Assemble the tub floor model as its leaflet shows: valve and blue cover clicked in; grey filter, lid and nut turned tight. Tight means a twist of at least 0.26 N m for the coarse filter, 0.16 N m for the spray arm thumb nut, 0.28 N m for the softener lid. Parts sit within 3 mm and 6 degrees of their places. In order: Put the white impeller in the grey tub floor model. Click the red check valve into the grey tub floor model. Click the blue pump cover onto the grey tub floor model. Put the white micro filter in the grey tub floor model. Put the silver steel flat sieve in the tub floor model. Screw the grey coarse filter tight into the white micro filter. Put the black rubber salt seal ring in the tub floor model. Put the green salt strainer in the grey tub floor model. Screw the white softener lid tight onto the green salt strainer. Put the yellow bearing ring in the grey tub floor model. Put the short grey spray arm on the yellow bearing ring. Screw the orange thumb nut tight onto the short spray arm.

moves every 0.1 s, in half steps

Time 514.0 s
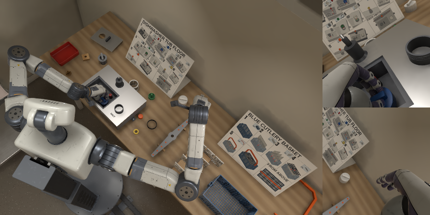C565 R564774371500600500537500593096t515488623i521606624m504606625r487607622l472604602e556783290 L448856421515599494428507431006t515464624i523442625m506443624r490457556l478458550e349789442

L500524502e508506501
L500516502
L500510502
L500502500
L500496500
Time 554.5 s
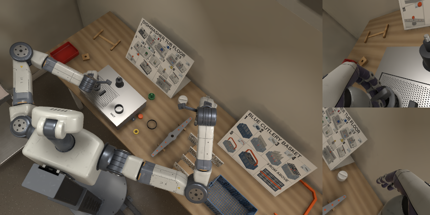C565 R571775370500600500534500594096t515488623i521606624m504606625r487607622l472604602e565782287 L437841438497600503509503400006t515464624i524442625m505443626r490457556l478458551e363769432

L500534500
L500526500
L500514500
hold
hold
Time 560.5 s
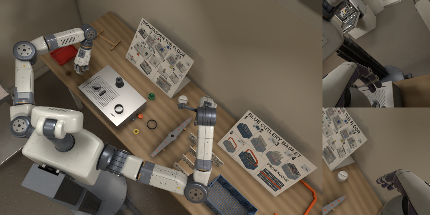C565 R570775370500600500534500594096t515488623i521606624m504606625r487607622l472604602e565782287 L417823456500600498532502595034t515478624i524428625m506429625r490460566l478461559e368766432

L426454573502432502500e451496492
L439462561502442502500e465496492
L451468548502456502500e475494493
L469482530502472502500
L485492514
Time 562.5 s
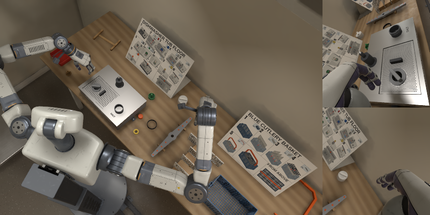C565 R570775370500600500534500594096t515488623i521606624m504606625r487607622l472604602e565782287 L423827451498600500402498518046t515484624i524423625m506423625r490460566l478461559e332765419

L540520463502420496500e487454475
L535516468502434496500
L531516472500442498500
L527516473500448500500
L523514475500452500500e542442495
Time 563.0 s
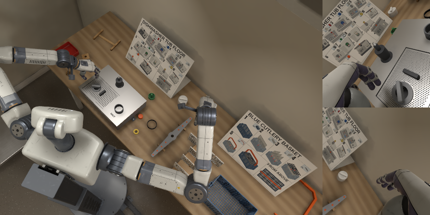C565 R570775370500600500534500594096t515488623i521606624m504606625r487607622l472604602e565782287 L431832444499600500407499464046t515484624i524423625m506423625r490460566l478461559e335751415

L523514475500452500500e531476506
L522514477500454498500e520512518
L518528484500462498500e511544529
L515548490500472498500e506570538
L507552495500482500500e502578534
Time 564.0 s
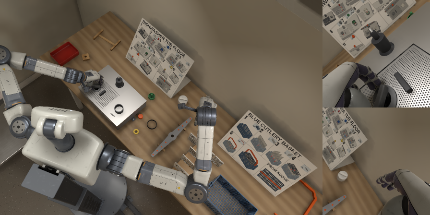C565 R571775370500600500534500594096t515488623i521606624m504606625r487607622l472604602e565782287 L436847439500600500424500435046t515484624i524423625m506423625r490460566l478461559e340765424

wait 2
Lt500497500i500502500m500502500
Lt500494500i500505500m500504500
Lm500504500
Li500504500m500504500
Lt500497500i500504500m500504500
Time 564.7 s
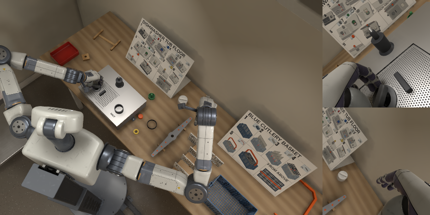C565 R571775370500600500534500594096t515488623i521606624m504606625r487607622l472604602e565782287 L436847439500600500424500435036t515478624i524428625m506427625r490460566l478461559e340766424

Li500504500m500504500
Lt499497500i500504500m500504500
Lt499497500i500499500m500504500
Lt500497500m500504500
Lt500496500m500504500
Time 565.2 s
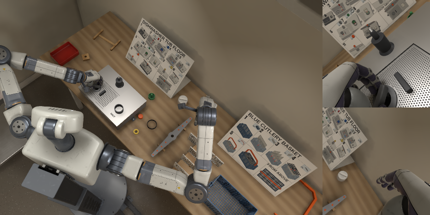C565 R571775370500600500534500594096t515488623i521606624m504606625r487607622l472604602e565782287 L436847439500600500424500435028t515475624i524429625m506434625r490460566l478461559e340766424

Lt500502500m500504500
L500500500m500504500
Lm500504500
Lm500504500
Lm500505500
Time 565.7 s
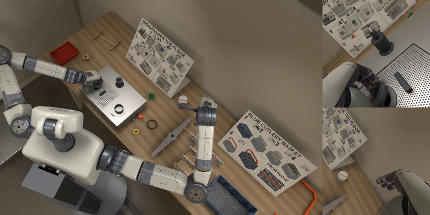C565 R571775370500600500534500594096t515488623i521606624m504606625r487607622l472604602e565782287 L436847439500600500424500435027t515477624i524429625m506440625r490460566l478461559e340766424

Lm500505500
Lm500505500
Lm500505500
Lt500498500i500501500m500501500
Lt502481496i499509498m499507496r500500498l501500499
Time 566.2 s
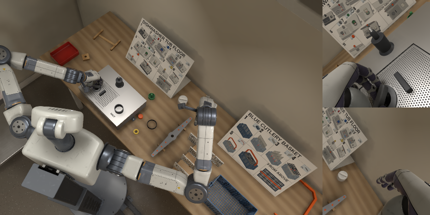C565 R571775370500600500534500594096t515488623i521606624m504606625r487607622l472604602e565782287 L436847439500600500424500435023t515476624i524429625m506447625r490460566l478461559e340766424

Lt504466488i498517495m499514491r500500497l501500497
Lt503466485i498518494m499515490r500500497
Lt502467484i498520494m500514491r500500497l501500497
Lt501468484i498520493r500500497
Lt499466483i498520493m499517491r500500497l500500498
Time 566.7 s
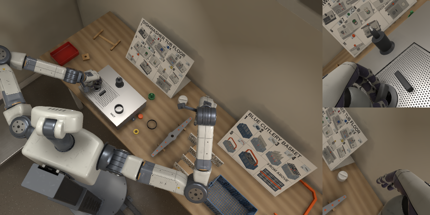C565 R570775370500600500534500594096t515488623i521606624m504606625r487607622l472604602e565782287 L435847439500600500424500435009t521467623i523435624m506451623r490460562l479461555e340766424

L504498496500508500500t497466483i498518494r500500497l500500498
L504498496500514500500l500500498e492508497
L504500496498520498500t496465482m498516490r500499497l500499498
L504500496498520498500e490512497
L504500496500522500500
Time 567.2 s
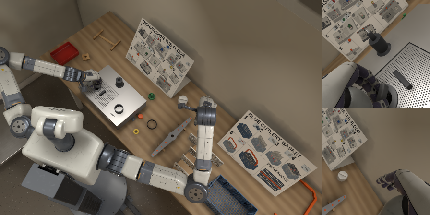C565 R570775370500600500534500594096t515488623i521606624m504606625r487607622l472604602e565782287 L436847440500600500418500443008t522467623i521435624m506452624r490459557l479460552e338767423

L504500498500522500500t494465482r499499499l500499499e494512499
L504500498500518500500
Lt491465482i500519493m499513492r500499499l500499499
hold
hold
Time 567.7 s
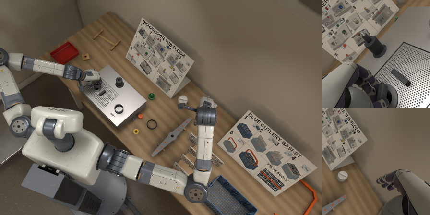C565 R570775370500600500534500594096t515488623i521606624m504606625r487607622l472604602e565782287 L436847440500600501413500451007t523467623i520435625m505455623r490458556l478459551e337768423

L504500496498498500500t495476491i500513496m500507496
L504500496498492500500t498494498i500503499m500501499
L504500496498488500500t500502500i500499500m500498500
L504500496500484500500t500504500i500497500m501496500
L504500496500482500500t499506500i500493500m500491501r500501501l500501501
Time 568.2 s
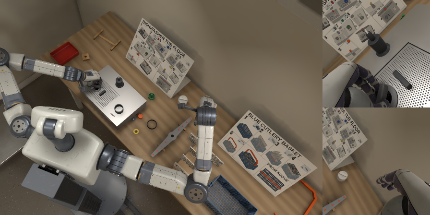C565 R570775370500600500534500594096t515488623i521606624m504606625r487607622l472604602e565782287 L436847439500600500418500442013t523471623i520432625m505452623r490458556l478459551e337769423

L502500496500482500500t495517501i502480501m500471502r500500503l500501504
L500500498500482500500t494513501i503483500m501470500r500501504l500501503
L500496500500484500500t495507501i503493500m502479501r500501507l501501506
L500482500t497501500i502504500m501494501l501501504
L498462500t498500500i501507500r500500504l501501504
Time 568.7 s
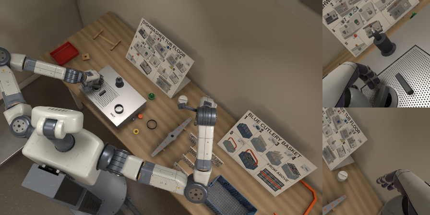C565 R571775370500600500534500594096t515488623i521606624m504606625r487607622l472604602e565782287 L436844439500600500426500433048t516484624i524419625m506421625r490460564l479461558e339770424

L496444504m500502500r500500502l500500502
L489434511e477462478
L462440539
L433450566
L415458584
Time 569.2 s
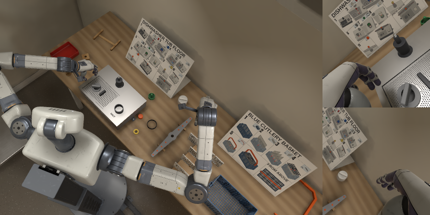C565 R571775370500600500534500594096t515488623i521606624m504606625r487607622l472604602e565782287 L427830448500600500426500433046t516484624i524422625m506423625r490460566l479461559e330764418

L408458591
L408458589e451512461
L410458589e462510468
L413460587e473508477
L421466580
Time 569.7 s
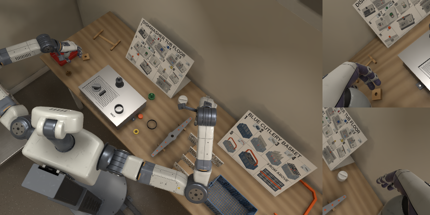C565 R571775370500600500534500594096t515488623i521606624m504606625r487607622l472604602e565782287 L404820470500600499426500433046t515484624i524422625m506423625r490460566l479461559e318768408

L433470566
L451480548
L475488525
L491496509
hold
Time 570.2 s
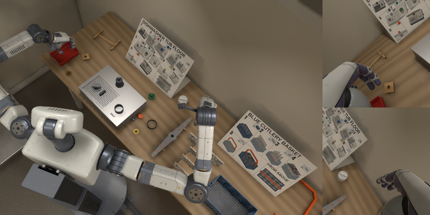C565 R571775370500600500534500594096t515488623i521606624m504606625r487607622l472604602e565782287 L396816478500600500426500433046t515484624i524422625m506423625r490460566l479461559e317769407

hold
L500500500500498500500
hold
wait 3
R500502500
R498504502500502502500
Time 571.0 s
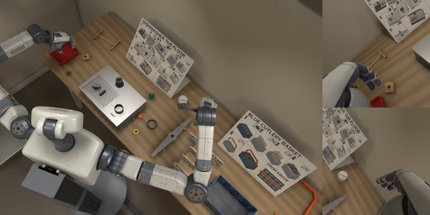C565 R571775370500600500534500594096t515488623i521606624m504606625r487607622l472604602e565782287 L396816478500600500426500433046t515484624i524422625m506423625r490460566l479461559e317769407

R496508502500504504500
R496512504501504506500
R495518505499506506500
R493520507499508508500
R489522509499508510500
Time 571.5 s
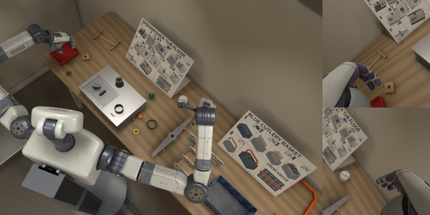C565 R569778371495600500538502593096t515488623i521606624m504606625r487607622l472604602e565784287 L396816478500600500426500433046t515484624i524422625m506423625r490460566l479461559e317769407

R487524512499508510500e503518508 Le500502500
R484528514499508512500
R480530518499510512500
R476534521498510514500e504520514 Le500502500
R472534521498510514500e504520516
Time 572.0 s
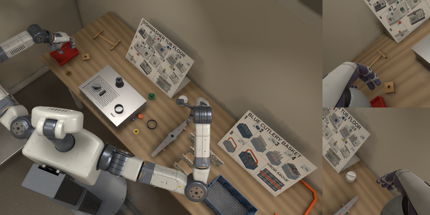C565 R564785375485599500545507589096t515488623i521606624m504606625r487607622l472604602e565788289 L396816478500600500426500433046t515484624i524422625m506423625r490460566l479461559e317769407

R467532526500510514500e507524521
R463534530498510514500e505520526 Le500494498
R458534533498510514500e506518532
R454532534497510512500e505516530
R448532534497508512500e506514532
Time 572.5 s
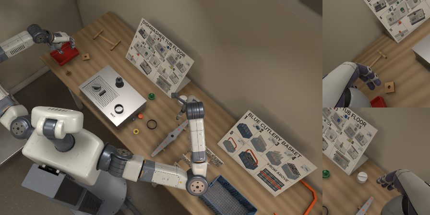C565 R554794382473596500551515585096t515488623i521606624m504606625r487607622l472604602e567793296 L396816478500600500426500433046t515484624i524422625m506423625r490460566l479461559e317769407

R444528535495508511500e506508538
R440526537495506511500e507504540
R436524536495506509500e505496544
R435522534495508507500e505492544
R433520530494508503500e505486544
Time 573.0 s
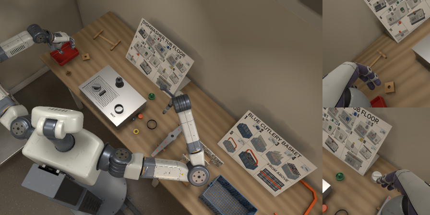C565 R539800391465594497555523581096t515488623i521606624m504606625r487607622l472604602e568794306 L396816478500600500426500433046t515484624i524422625m506423625r490460566l479461559e317769407

R435520526494508501500e503482546
R436520522494508499500e501474546
R440520519494508497500e501470544
R445518514493508495500e501468542
R449518510495508495500e498462536 Le500500500
